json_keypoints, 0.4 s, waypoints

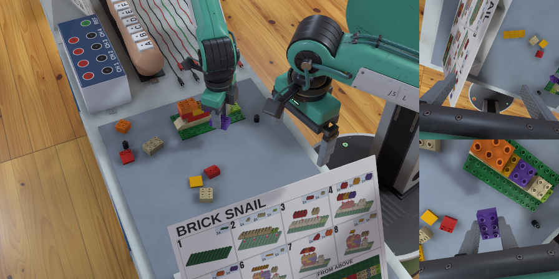R 551 -169 102, -1 0 -100, -87 -50 1, 31. L 601 149 347, 0 0 -100, 0 -100 0, 110. Base. Camera 1057 545 1020, -36 -55 -75, -81 58 -3
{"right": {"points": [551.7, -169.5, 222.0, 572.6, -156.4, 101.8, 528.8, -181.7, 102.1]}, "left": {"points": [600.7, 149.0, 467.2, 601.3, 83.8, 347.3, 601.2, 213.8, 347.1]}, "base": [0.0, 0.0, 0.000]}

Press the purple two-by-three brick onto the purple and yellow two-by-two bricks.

{"right": {"points": [544.5, -223.1, 243.9, 548.5, -213.6, 123.9, 538.7, -232.2, 124.0]}, "left": {"points": [600.9, 148.5, 467.0, 601.5, 83.5, 347.1, 601.4, 213.5, 347.0]}, "base": [0.0, 0.2, 0.000]}
